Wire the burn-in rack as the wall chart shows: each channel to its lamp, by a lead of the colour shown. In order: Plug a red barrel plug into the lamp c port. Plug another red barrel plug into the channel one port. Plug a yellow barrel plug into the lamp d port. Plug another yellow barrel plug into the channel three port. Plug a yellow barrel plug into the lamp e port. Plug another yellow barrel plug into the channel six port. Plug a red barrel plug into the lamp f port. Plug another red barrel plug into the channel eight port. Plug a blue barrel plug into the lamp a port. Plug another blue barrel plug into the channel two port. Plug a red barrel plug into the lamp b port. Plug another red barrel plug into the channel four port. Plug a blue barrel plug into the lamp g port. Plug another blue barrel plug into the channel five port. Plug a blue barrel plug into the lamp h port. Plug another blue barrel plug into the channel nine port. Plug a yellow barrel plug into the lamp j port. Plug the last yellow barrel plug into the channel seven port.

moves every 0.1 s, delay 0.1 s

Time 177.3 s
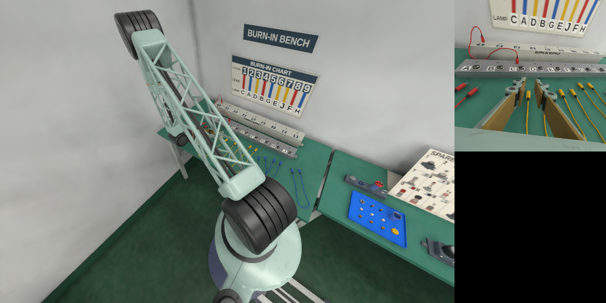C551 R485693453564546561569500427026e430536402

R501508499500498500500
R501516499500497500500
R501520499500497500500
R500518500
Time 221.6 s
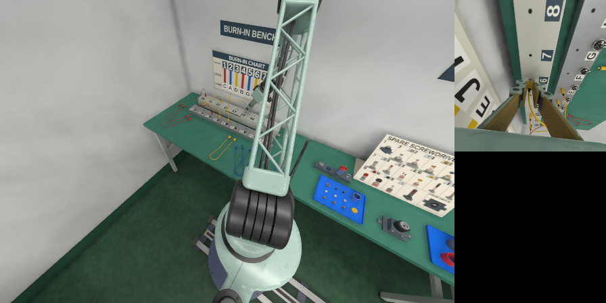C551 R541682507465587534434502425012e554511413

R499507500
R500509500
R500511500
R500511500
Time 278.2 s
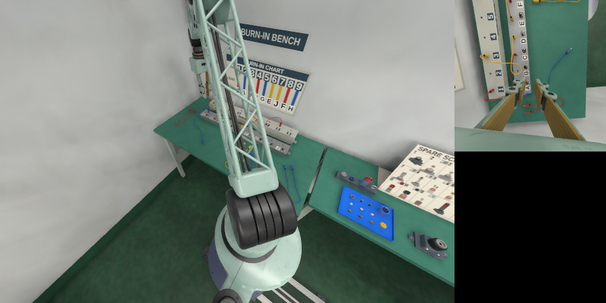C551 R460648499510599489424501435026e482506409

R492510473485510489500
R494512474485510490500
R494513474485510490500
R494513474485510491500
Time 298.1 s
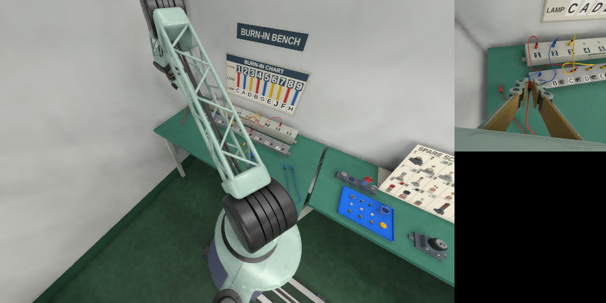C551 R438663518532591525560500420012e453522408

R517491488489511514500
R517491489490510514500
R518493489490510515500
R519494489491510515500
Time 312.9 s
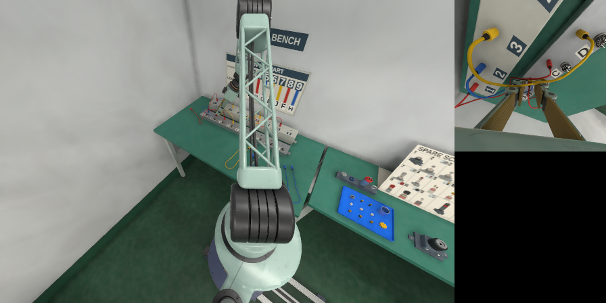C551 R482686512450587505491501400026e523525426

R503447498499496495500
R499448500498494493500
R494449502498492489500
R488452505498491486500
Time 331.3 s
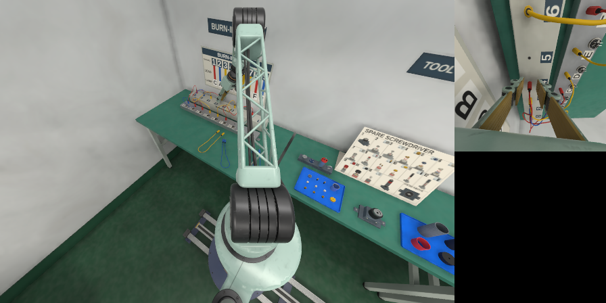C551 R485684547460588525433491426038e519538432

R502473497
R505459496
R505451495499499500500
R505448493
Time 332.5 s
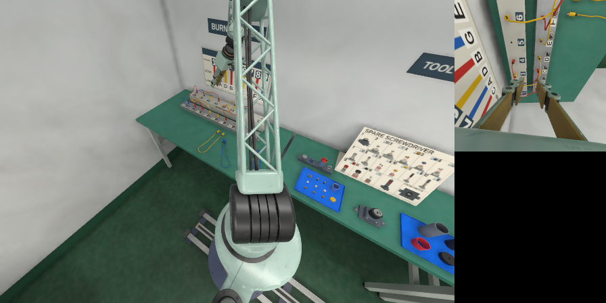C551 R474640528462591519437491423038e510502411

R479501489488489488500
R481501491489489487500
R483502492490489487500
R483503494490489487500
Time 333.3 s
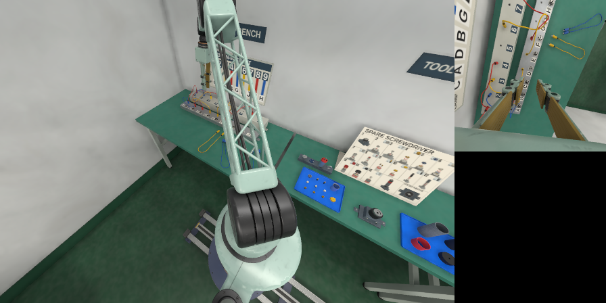C551 R457640519500599485462486408038e484524421

R484506492494489485500
R484506491494488485500
R483507491495488485500
R483508490496488485500
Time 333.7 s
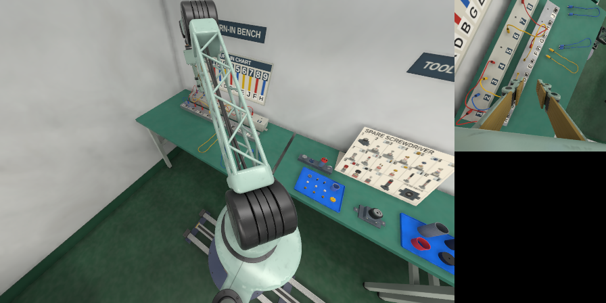C551 R451642516520596480474486404038e469538423

R485507489497488485500
R484507488498487485500
R484508488499487485500
R484508488499486485500
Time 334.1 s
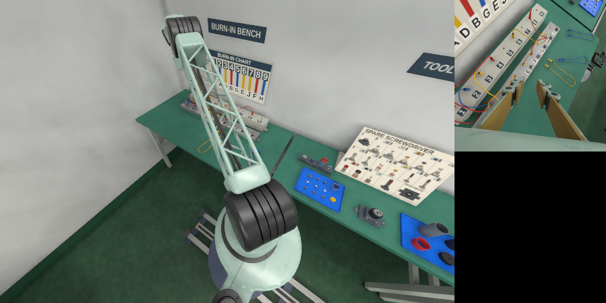C551 R444645511544588484491486401038e455545420

R486507489500487486500
R490506491501491490500
R494504495500494494500
R498502498
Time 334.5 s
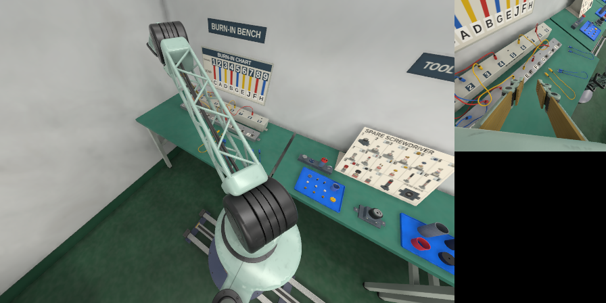C551 R440647507558581491502487401038e445546416

R499501499500499499500
hold
hold
B499500500
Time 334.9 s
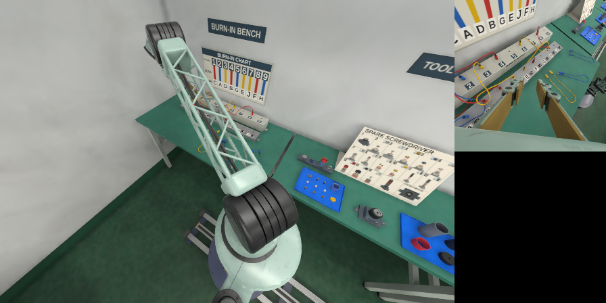C551 R439648507559580492504487401038e444546415

B493500500
B483500500
B472500500
B461500500
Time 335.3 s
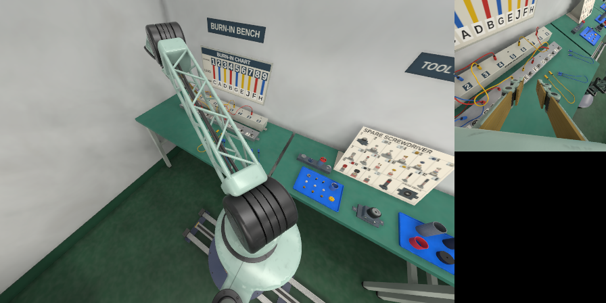C551 R439648507559580491504486401038e446546414

B453500500
B447500500
B442499499
B439499499
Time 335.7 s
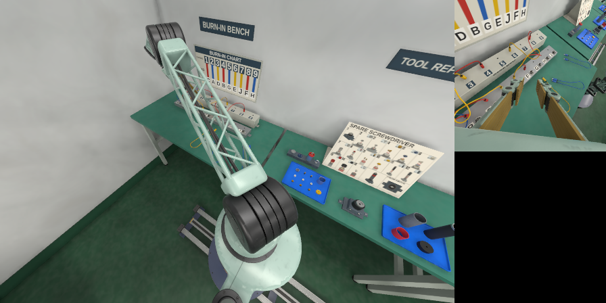C551 R439648507559580491504486401038e444546415

B437500500
B438500500
B441500500
B446500500
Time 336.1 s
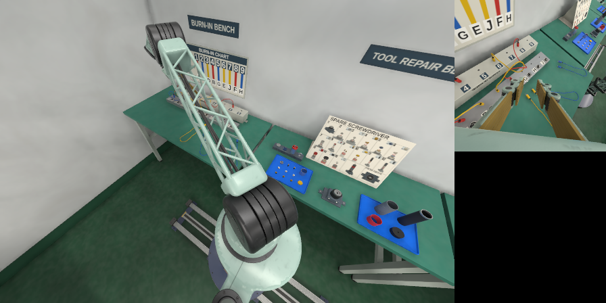C551 R439648507559580492504487401038e444546415

B452500500
B460500500
B469500500
B480500500
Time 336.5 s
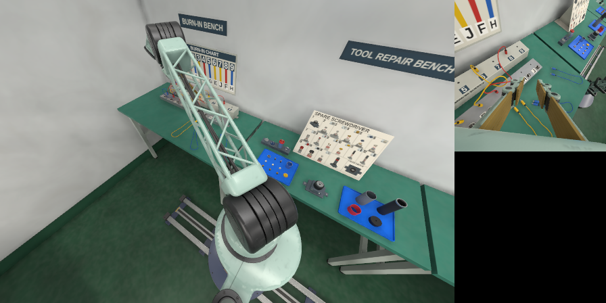C551 R439648507559580492504487401038e445545414

B490500500
hold
hold
hold
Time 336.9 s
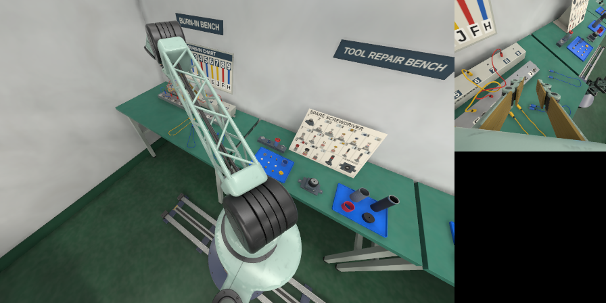C551 R439648507559580492504487401038e444545415

hold
R497502497500497498500
R494504494501493495500
R489506489502489491500
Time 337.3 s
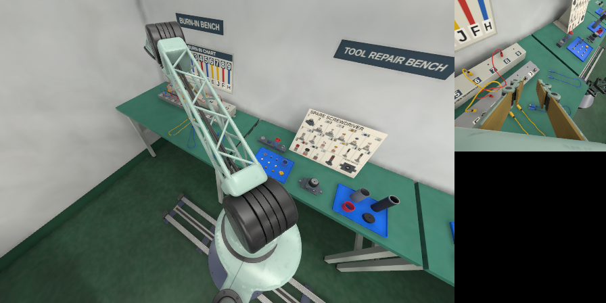C551 R438648506561579493507486401038e442545413

R487508487503485489500
R486509485503483489500
R487509484504483490500
R488510485504483491500
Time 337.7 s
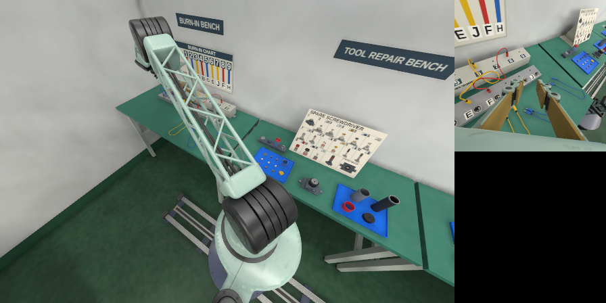C551 R434652501572569510526488404038e432538404

R488510485504483492500
R490510484504482493500
R491510484504482494500
R492510485504482495500
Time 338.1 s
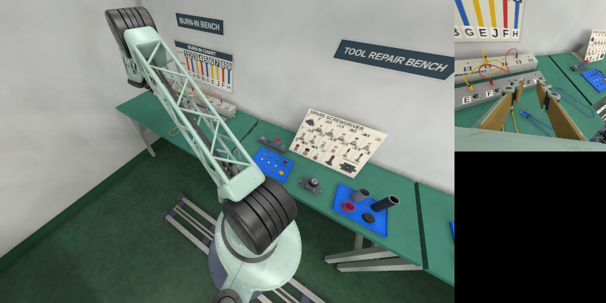C551 R430657494574558534548489413038e424531394

R493512486504482496500
R495511486504482497500
R496511486504482498500
R497511487503482498500
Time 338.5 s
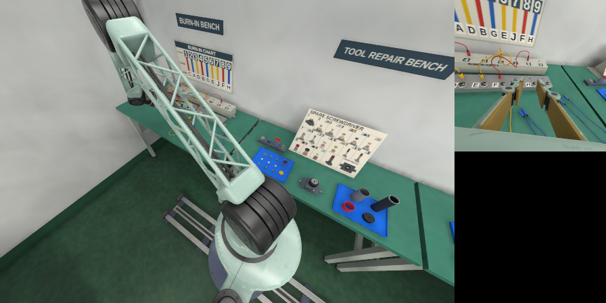C551 R427662488565550558570491429038e420524387

R497511487502482499500
R498512488502482500500
R499512489502482501500
R498513489501481502500
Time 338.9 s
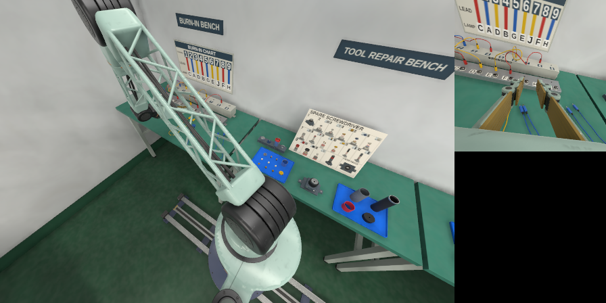C551 R426667483547545576587492451038e420520384

R499514489501481503500
R499517489500481503500
R497523489499482503500
R496534490499484504500
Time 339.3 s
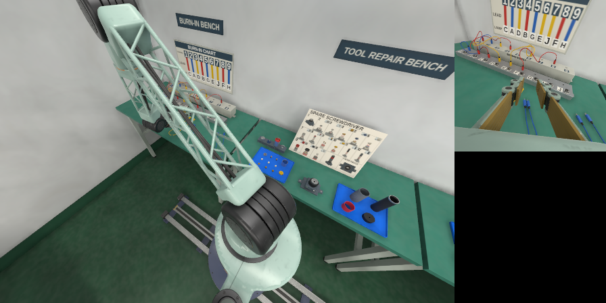C551 R425673478522545586597496478038e423520387

R496542493499487504500
R497540497
R498532500500497501500
R499521501
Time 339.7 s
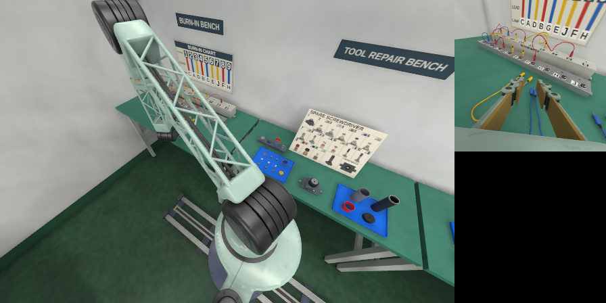C551 R423691475507546588600500492038e422534395

R501513501
R500505500
hold
hold
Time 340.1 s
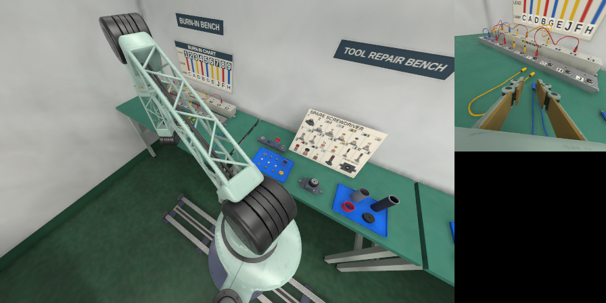C551 R423695475506546588600500493038e421537396

hold
R500506497
R500513495
R500517494
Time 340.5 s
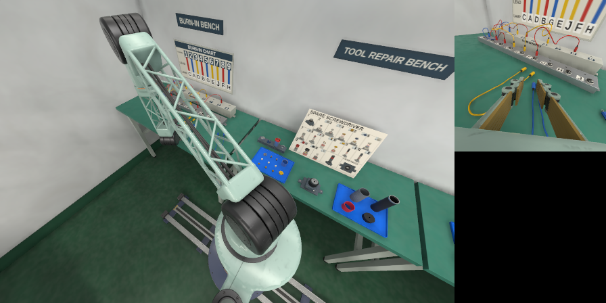C551 R423696474506547588600500493038e420540396

R500517494
R500515495
R500512498
R500507501
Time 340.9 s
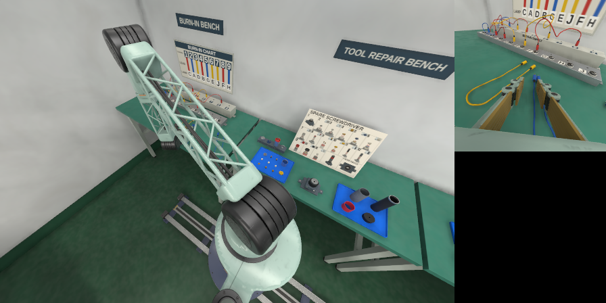C551 R423703472506547588600500493038e418546397

R500504503
R502502507
R505501510
R508500510
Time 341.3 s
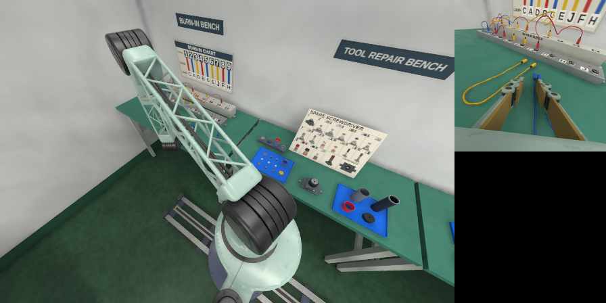C551 R424705474506546588600500493038e419548399

R511500508
R512500505
R512500502
R510500500
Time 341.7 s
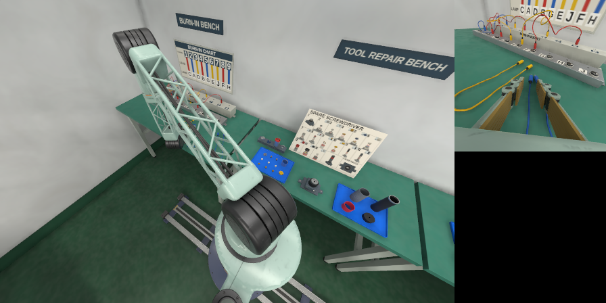C551 R428705477506547588600500493038e424547402

R508500500
R504500500
hold
hold
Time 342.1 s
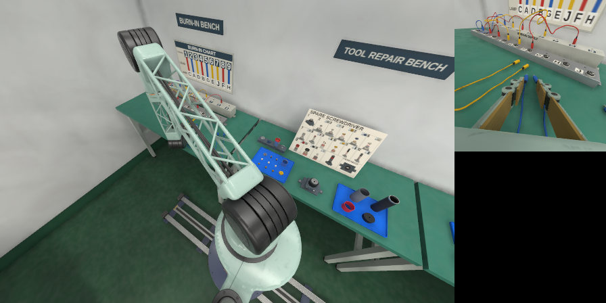C551 R431705477506547588600500493038e425547403

hold
R495500501500500500488
R490500503
R490499506
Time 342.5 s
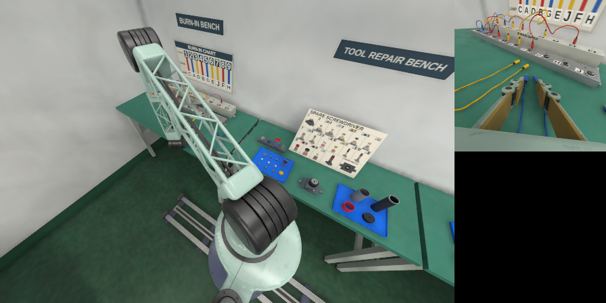C551 R430705477506547588600500493038e424547403

R493499508500501500500
R496499510
R498500511500500500500
R501500510
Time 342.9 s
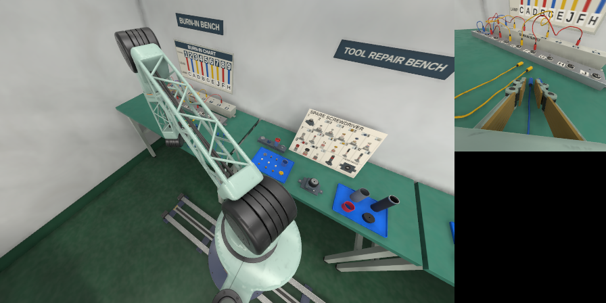C551 R427705482507546588600500492026e424547403

R501500507
R500499505
hold
R500500501
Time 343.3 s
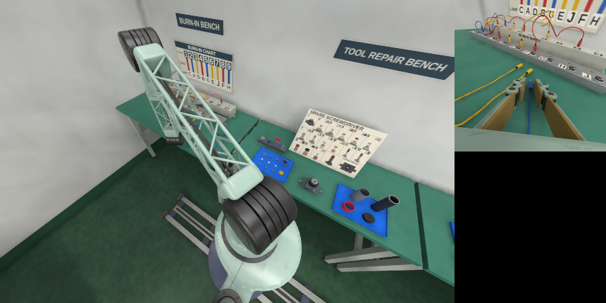C551 R427704484507546588600500492026e426547404

hold
hold
hold
R500500500500500500474
hold
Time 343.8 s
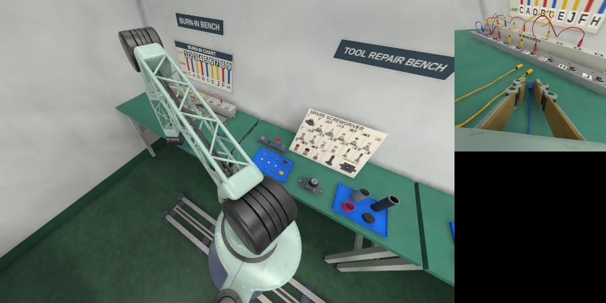C551 R427705484507546588600500492026e426547404

hold
hold
hold
hold
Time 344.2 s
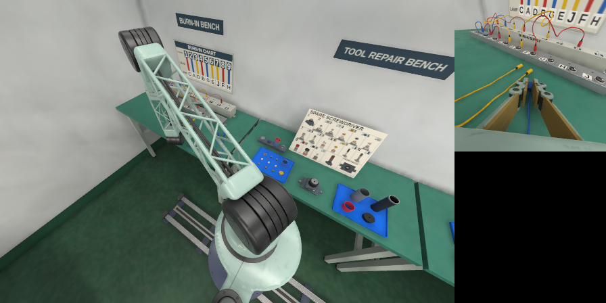C551 R427705484507547588600500492012e426547404

R500498500
R500489501
R501478502499501500500
R503467507494506500500
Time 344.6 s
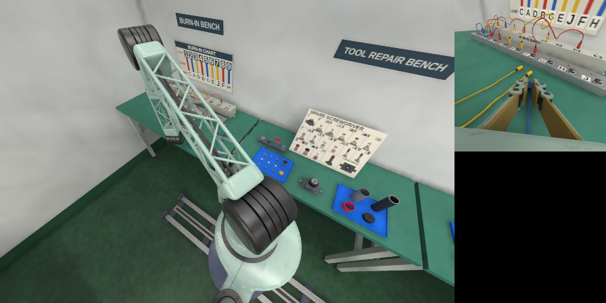C551 R427698485508547588600500491012e427543403

R504462512489510501500
R503467514485513502500
R503474514485513503500
R502481513486513504500
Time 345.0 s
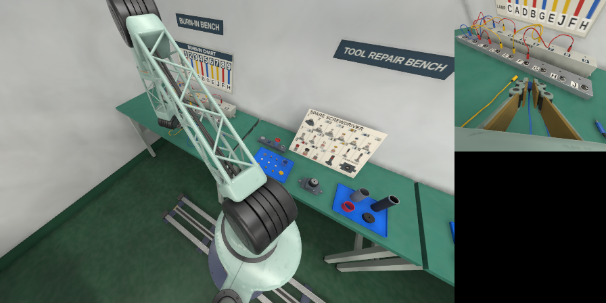C551 R429686490519561577597500476012e434522397

R502484512487512504500
R502487512488510504500
R503489512489509505500
R504490512490509505500
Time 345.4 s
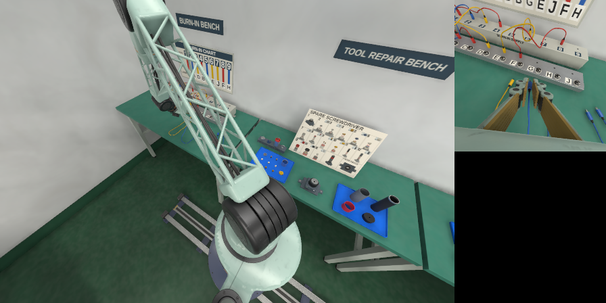C551 R430680496527576559591500458012e440515396

R504491512490509505500
R505492512490510506500
R506492512491510506500
R506493513491510506500
